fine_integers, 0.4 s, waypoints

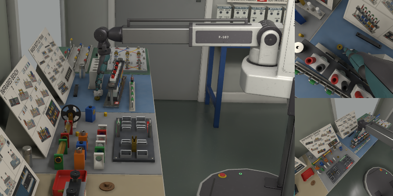R 737 162 80, -72 -4 -69, 67 20 -71, 25, tips 56 104 75, 27 140 92, 7 148 99, -18 141 93, -40 120 81. Base. Camera 61 2127 849, 23 -90 -38, -96 -26 3
73714,16195,7994,-15330,-19128,7048,2519,5587,10378,7454,2703,13974,9183,662,14820,9898,-1761,14105,9251,-3981,12009,8093,0,0,0

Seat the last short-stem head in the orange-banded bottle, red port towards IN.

75151,17217,7460,-15695,-19407,6604,2599,5602,10379,7476,2590,14067,9189,834,14919,9707,-1800,14167,9269,-3977,12012,8088,-5,-10,-2
